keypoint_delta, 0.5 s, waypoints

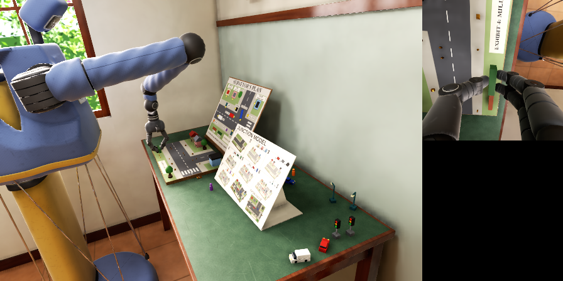R -371 619 1407, -3 100 5, -93 -1 -37, 10, tips 0 -17 176, 15 15 178, -15 15 178. Base. Camera 702, -4 39 92, 100 10 0

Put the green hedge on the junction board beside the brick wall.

R487517504490499499508500506t500506498i500495498m500494498 B500500500
